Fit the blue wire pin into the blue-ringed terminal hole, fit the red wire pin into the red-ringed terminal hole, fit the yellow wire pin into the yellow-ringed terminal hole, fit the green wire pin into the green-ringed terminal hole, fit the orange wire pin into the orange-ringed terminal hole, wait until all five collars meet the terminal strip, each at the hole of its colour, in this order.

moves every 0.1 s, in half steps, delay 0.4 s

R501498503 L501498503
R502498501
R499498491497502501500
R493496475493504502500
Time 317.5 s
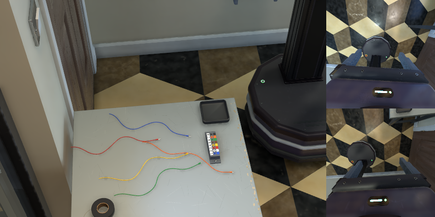C550 R564749563500600500400500490110e526644616 L651760548500600500400500491110e700738617

R486494458489506503500
R479492441484510503500
R473490425480512502500
R467486410476516503500e495534490
R458480401474520504500e493544489
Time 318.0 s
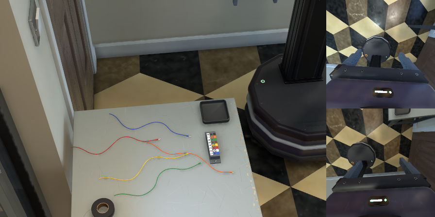C550 R563748559499600497400499493110e525646615 L651760548500600500400500491110e700738617

R450474392471522506500e495544484
R441468387471526506500
R433464387471530506500
R423460390469532505500
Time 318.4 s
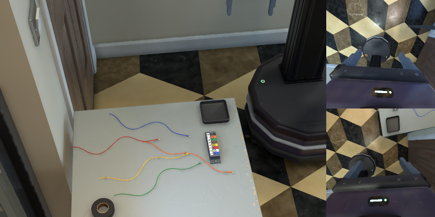C550 R556746541496598482400497504110e524653613 L651760548500600500400500490110e700738617

R415460396469536505500
R408460404472540504500
R405464416474544502500
R402474432479546502500
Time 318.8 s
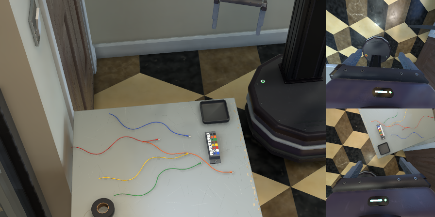C550 R541739516486592463403496525110e524662608 L651760548500600500400500490110e700738617

R405486447482548498500
R411500462487548496500
R419514477491548495500
R432528489498546493500
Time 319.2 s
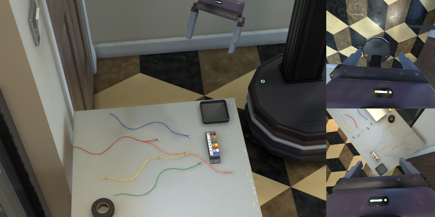C550 R520732495471583452416502554110e526674600 L651760548500600500400500491110e700738617

R448540500502544492500e538544447
R462544507503546490500e540538445
R479532506504548489500e544524440
R499504496500548485500e549508431
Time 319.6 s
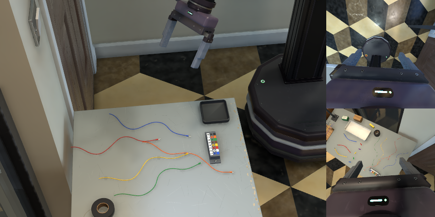C550 R501734487458581459441510580110e531683590 L651760548500600500400500491110e700738617

R520480489498548485500
R534466485500544485500
R547462485502538486500
R559464487504532487500
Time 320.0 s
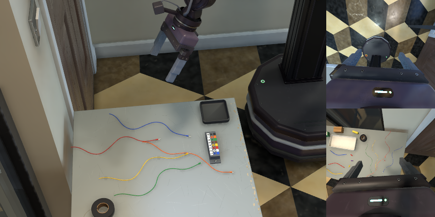C550 R493741487455586477474512596110e540688577 L651760548500600500400500491110e700738617

R564466491506526487500
R563466492508520488500
R563466494507514490500
R559468498507510492500
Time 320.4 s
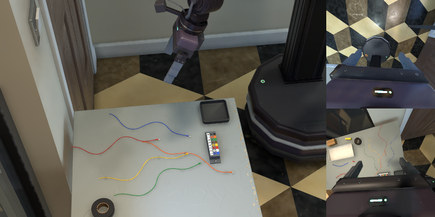C550 R501735483460591491507512599110e550682564 L651760548500600500400500490110e700738617

R554470500506508494500
R546474502506506495500
R537478503506502495500
R525484506505502497500
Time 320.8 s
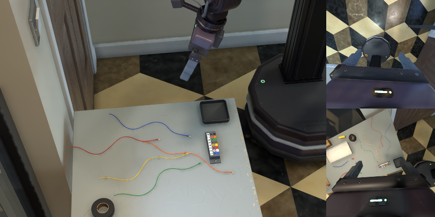C550 R515728480468595501521506598110e558674556 L651760548500600500400500491110e700738617

R515492505
R506496506
hold
hold
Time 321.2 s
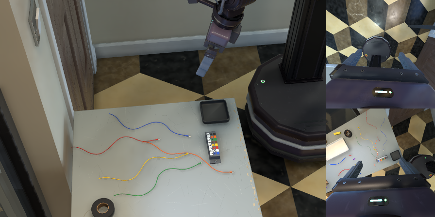C550 R523723479471596507525500597110e561670554 L651760548500600500400500491110e700738617

hold
R505496506
hold
R505500506 L503502503
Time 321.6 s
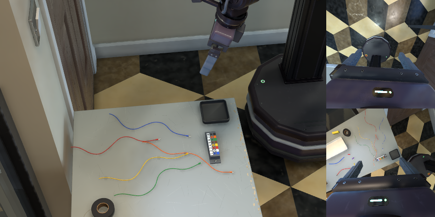C550 R524723479471596508525500597110e562670554 L651760548500600500400500491110e700738617

R505508506e500512500 L501508503e497506497
R505516506e500522500 L501518503e497518495
R503524505e500528500 L501526503e497528495
R503530505e500536500 L502534501e497534495
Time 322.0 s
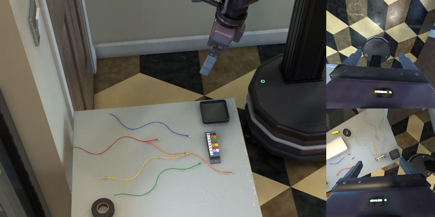C550 R524723479471596508525500597110e562670553 L651760548500600500400500490110e700738617

R504538508e500542500 L502540501e497538497
R504546508e500546500 L503548503e498540499
R503546505e500546500 L503548503e500540500
R503540505e500544500 L501542503e499540497
